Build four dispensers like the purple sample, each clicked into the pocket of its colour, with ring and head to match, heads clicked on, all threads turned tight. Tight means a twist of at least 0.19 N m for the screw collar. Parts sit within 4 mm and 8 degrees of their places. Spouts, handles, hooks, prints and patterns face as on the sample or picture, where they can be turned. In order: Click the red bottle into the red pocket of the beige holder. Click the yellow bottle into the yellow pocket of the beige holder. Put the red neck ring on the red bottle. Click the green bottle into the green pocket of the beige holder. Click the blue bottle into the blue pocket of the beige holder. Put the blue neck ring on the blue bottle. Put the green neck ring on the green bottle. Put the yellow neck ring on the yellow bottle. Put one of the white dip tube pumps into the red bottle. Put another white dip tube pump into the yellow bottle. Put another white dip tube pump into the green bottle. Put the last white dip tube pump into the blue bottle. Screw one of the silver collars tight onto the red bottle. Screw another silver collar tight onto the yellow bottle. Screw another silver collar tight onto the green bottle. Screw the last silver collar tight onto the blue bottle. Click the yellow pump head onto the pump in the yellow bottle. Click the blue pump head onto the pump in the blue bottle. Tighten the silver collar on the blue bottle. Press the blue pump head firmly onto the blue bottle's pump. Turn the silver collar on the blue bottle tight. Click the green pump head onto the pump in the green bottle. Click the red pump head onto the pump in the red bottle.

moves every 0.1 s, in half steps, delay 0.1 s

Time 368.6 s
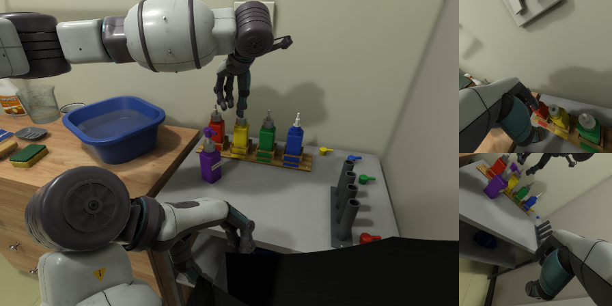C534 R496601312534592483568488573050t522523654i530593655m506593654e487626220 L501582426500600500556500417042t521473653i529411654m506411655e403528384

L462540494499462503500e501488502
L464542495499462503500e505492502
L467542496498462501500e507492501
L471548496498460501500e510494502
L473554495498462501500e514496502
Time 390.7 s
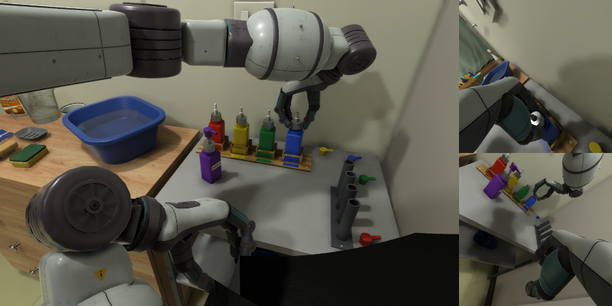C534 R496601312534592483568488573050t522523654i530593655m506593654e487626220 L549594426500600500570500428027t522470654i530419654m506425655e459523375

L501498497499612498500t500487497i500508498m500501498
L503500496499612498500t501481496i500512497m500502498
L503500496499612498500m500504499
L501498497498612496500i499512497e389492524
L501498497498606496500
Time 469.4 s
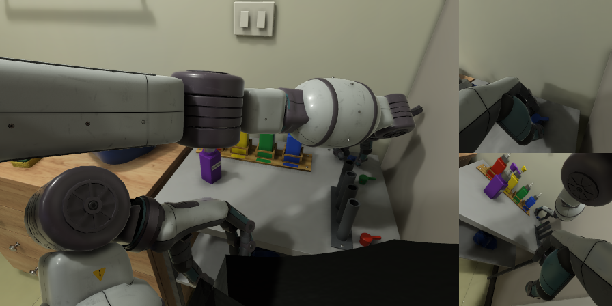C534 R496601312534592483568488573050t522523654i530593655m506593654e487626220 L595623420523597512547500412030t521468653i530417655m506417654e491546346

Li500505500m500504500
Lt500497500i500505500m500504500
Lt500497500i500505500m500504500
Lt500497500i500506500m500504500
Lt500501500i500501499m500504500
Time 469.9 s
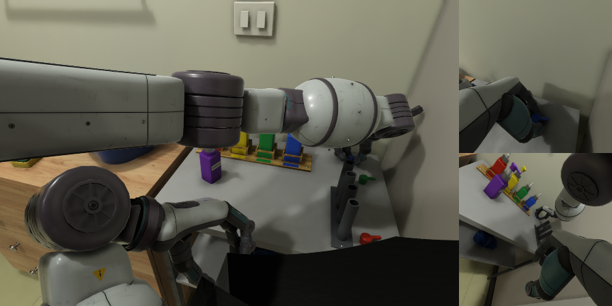C534 R496601312534592483568488573050t522523654i530593655m506593654e487626220 L595623420523597512547500412020t521464653i530424655m506423654e491546346

Li500500499m500504500
Lm500504500
Lm500504500
Li499499500m500504500
Lm500505500
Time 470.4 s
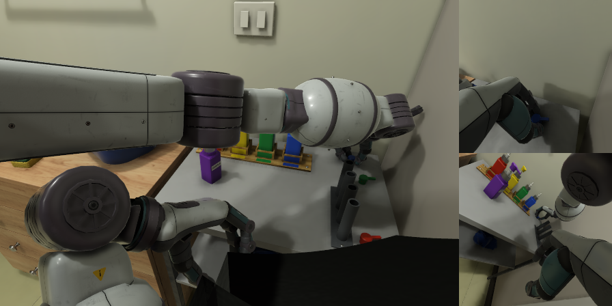C534 R496601312534592483568488573050t522523654i530593655m506593654e487626220 L595623420523597512547500412019t521466653i530423654m506429654e491546346

Lt500497500i499500500m500500499
Lt500493498i500503499m500500499
Lt500491498i500504499
Lt500494499
Lt500494499i500504499m500502499
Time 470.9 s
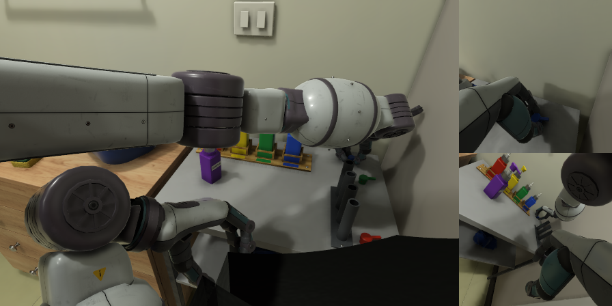C534 R496601312534592483568488573050t522523654i530593655m506593654e487626220 L595623420523597512547500412016t521463652i530423654m506429654e491546346

Lt501493499i500505499m500503499
L500498500
L500488500500502500500i500506498m500504499
L500474500500508500500t501492498i500507498
L499460503500518500500
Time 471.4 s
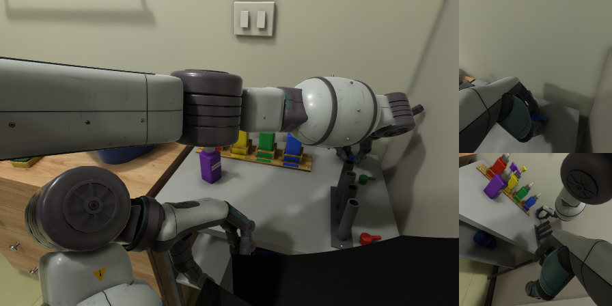C534 R496601312534592483568488573050t522523654i530593655m506593654e487626220 L596620419523597512545500411015t521463653i530424654m505430654e489545348

L495450504500526500500t501491498e443482558
L491444504500532500500t501490497i500507498e431478564
L486444504499536498500t501488497i500508498m501504499e426478564
L484448503499538498500e425480558
L482452504499538498500e427482552
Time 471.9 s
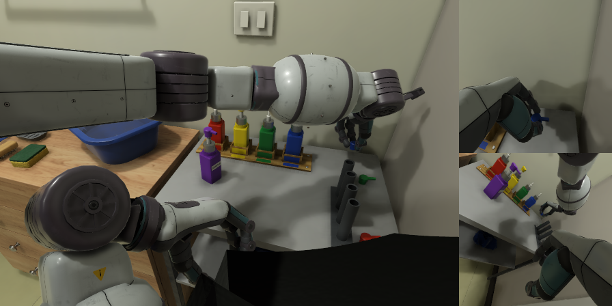C534 R496601312534592483568488573050t522523654i530593655m506593654e487626220 L594608420525597506522501402014t521462653i530424654m506430654e476541360

L479458503497538499500i499509497m500504498
L476458505498540501500
L476460505500540500500
L474464506499538498500
L472468507499538498500e436484533
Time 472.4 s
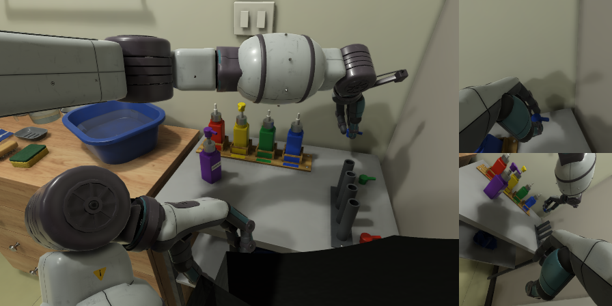C534 R496601312534592483568488573050t522523654i530593655m506593654e487626220 L588598420525597498488501401014t521462653i530425654m506431654e459537372

L472468507499538498500e439482529
L469468506499538498500e443484525
L469470506497538499500e445486519
L469474506497538499500e449488518
L469476506498538501500
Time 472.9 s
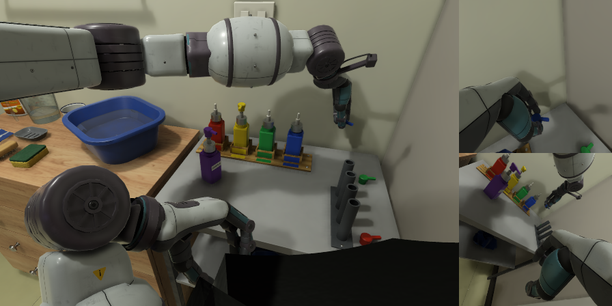C534 R496601312534592483568488573050t522523654i530593655m506593654e487626220 L580590421523597489456500410014t521462653i530425654m506431654e444533379

L467476505500540500500
L465474506499540498500
L463478506497538499500
L464478508498538501500
L465478506500538500500e472492507
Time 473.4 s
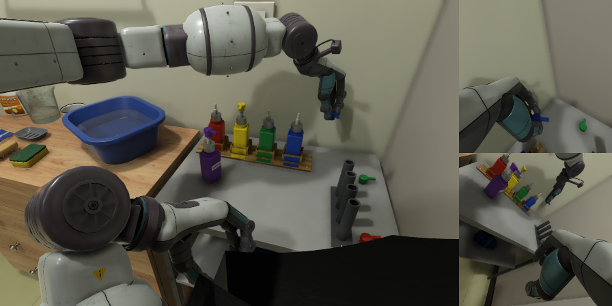C534 R495601312534592483568488573050t522523654i530593655m506593654e487626220 L571584422518597482428500431014t521462653i530425654m506431654e433531382

L463480506499538498500e473496504
L461480505497538499500e477500502
L456482505498538501500e481504502
L452484505498538501500e483504501
L452482505498536501500e485502501
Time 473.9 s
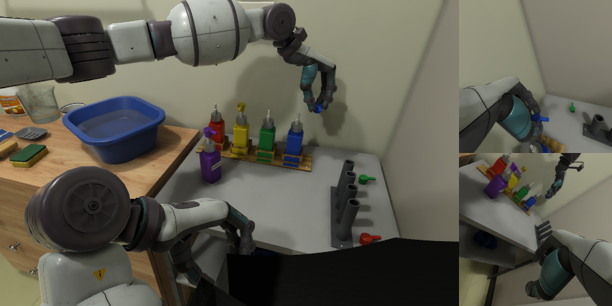C534 R496601312534592483568488573050t522523654i530593655m506593654e487626220 L561579423511597477409500459014t521462653i530425654m506431654e426530383

L452486507498534501500e487502500
L454496506498530501500e489506501
L466506503498522501500
L479512503500514500500
L493516499498508501500t501490498i500507498m500503499
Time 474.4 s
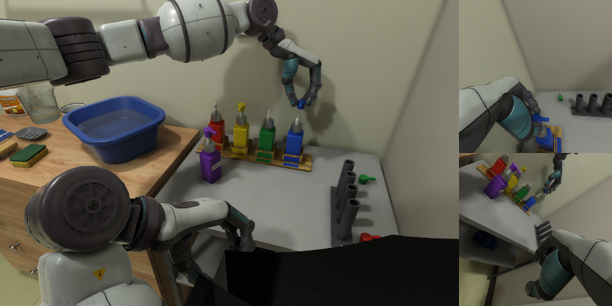C534 R495601312534592483568488573050t522523654i530593655m506593654e487626220 L549577424505597475401500484014t521462653i530425654m506431654e422532383

L498510501t501492498i500506498m500502499
hold
L500502500501500502500
hold
hold
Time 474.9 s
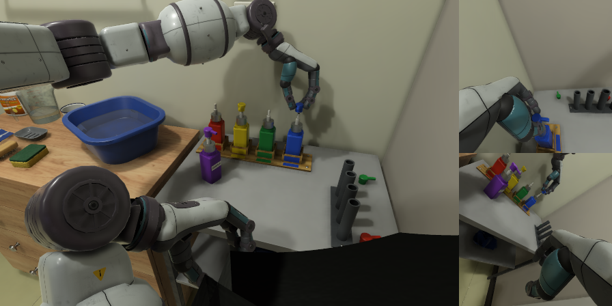C534 R496601312534592483568488573050t522523654i530593655m506593654e487626220 L549579424503597474401500486015t521463653i530425654m505431654e423533383

L501502502502496499500
L502504504504490500500
L503506505504486500500
L502506504504488500500
L502512504503492501500
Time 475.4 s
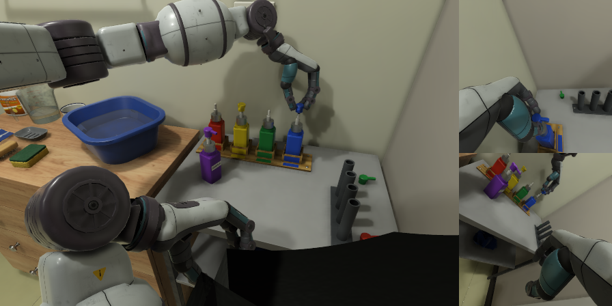C534 R496601312534592483568488573050t522523654i530593655m506593654e487626220 L550580425505597477402500478015t521463653i530425654m505431654e421533383

L501518502
L500518500
L500512500
L498510501t502490498
Lt502489497i499507498m501503499
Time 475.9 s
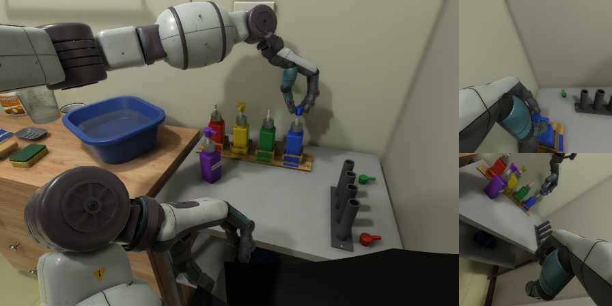C534 R495601312534592483568488573050t522523654i530593655m506593654e487626220 L550582425505597478403500477014t522463653i530425654m505431654e421534383

Lt502487497i499508498
Lt501488497
L500506500t501484496i499512497m500504498
L500506500t503473491i499520493m500509496
Lt504464485i499526489m501512494
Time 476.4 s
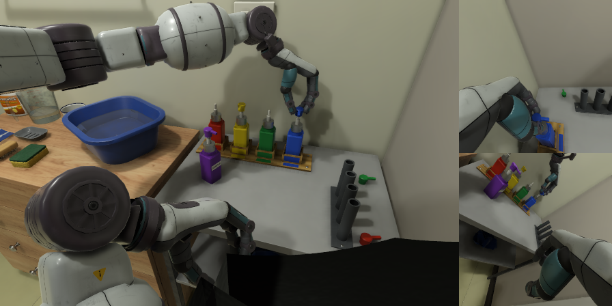C534 R496601312534592483568488573050t522523654i530593655m506593654e487626220 L550583425505597478403500477013t522461653i529424655m506431654e421534383

L499506503t504464485
L499508503t504463485i500527489m501513494
L498510501
L498514501
L500518500
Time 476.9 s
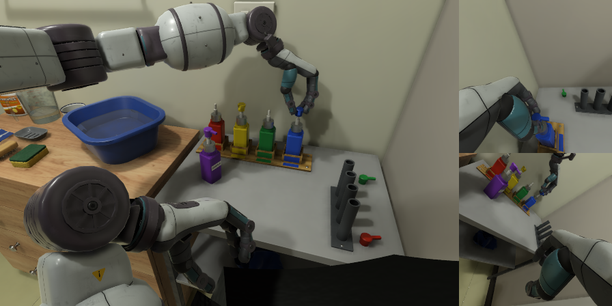C534 R496601312534592483568488573050t522523654i530593655m506593654e487626220 L550583425505597478403500477012t522461653i529424655m505432654e421534383

L500520500
hold
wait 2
L499522503501504502500
L499524503500508500500
hold
